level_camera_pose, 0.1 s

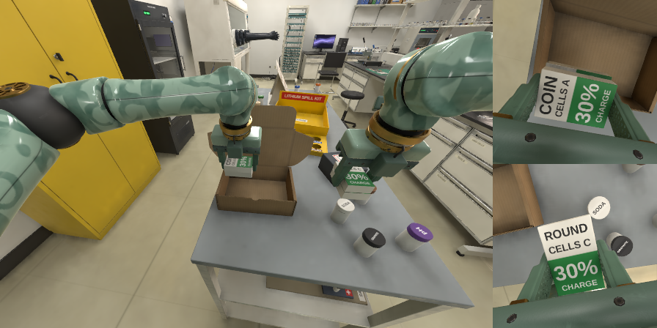R 224 248 250, 3 98 20, 100 -1 -10, 50. L -20 292 355, 2 98 20, 99 0 -11, 75. Base. Head 6 39. Camera 1305, 0 63 78, 100 0 0
R556562312503598520600499490050 L495573339502598520599500489075 B500500500 E500500

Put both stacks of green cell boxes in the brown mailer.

R556562313502598520600499490047 L498581346502598521599500489072 E499500
